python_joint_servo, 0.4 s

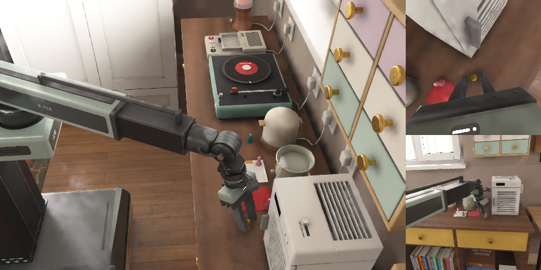R joints 27 172 -6 -71 19, 727 -376 31, 24 -24 -94, -70 -71 0, 34. Torso joints 532. Camera 559 -1020 996, 5 72 -69, 100 -7 -1
arm.servo_j([0.472, 0.172, -0.109, -1.244, 0.327])
arm.gripper.move(0.034)
torso.move(0.532)

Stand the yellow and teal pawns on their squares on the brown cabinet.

arm.servo_j([0.474, 0.179, -0.100, -1.274, 0.322])
